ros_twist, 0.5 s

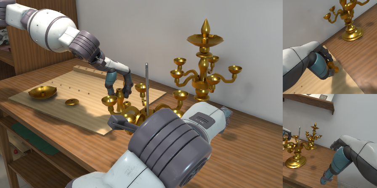R 603 -497 277, 29 43 -86, 88 23 41, 119, tips 21 -14 152, 30 130 154, 6 130 155. L 747 138 107, 3 0 -100, -98 -19 -2, 28, tips 22 -32 153, 34 -81 155, 9 -81 154. Base. Camera 236 -939 664, 44 79 -42, 86 -50 -3

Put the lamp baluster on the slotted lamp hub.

right_twist: {linear: {x: 0.000, y: 0.000, z: 0.000}, angular: {x: 0.00, y: 0.00, z: 0.00}}
right_gripper: {position: 0.119}
right_thumb: {thumb_x: 0.000, thumb_y: 0.000, thumb_z: 0.000}
right_index: {index_x: 0.000, index_y: 0.000, index_z: 0.000}
right_middle: {middle_x: 0.000, middle_y: 0.000, middle_z: 0.000}
left_twist: {linear: {x: -0.011, y: -0.064, z: 0.111}, angular: {x: 0.00, y: 0.00, z: 0.00}}
left_gripper: {position: 0.014}
left_thumb: {thumb_x: 0.000, thumb_y: 0.000, thumb_z: 0.000}
left_index: {index_x: 0.000, index_y: 0.000, index_z: 0.000}
left_middle: {middle_x: 0.000, middle_y: 0.000, middle_z: 0.000}
cmd_vel: {linear: {x: 0.000, y: 0.000}, angular: {z: 0.000}}
